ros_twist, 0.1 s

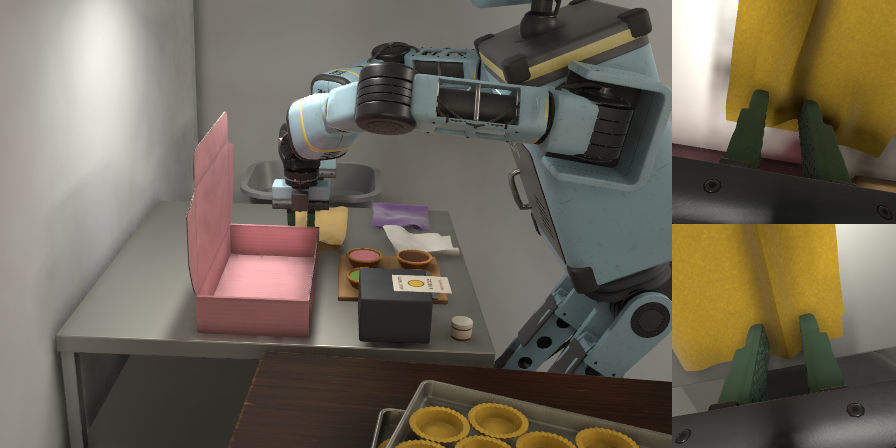R 522 -194 14, 0 0 -100, 100 -1 0, 24. L 532 26 14, -1 -1 -100, -100 2 1, 24. Base. Camera 458 1451 580, 0 -94 -35, -100 -1 3

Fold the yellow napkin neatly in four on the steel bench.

right_twist: {linear: {x: 0.017, y: -0.001, z: 0.000}, angular: {x: 0.00, y: 0.00, z: 0.00}}
right_gripper: {position: 0.030}
left_twist: {linear: {x: 0.018, y: -0.001, z: 0.000}, angular: {x: 0.00, y: 0.00, z: 0.00}}
left_gripper: {position: 0.030}
cmd_vel: {linear: {x: 0.000, y: 0.000}, angular: {z: 0.00}}
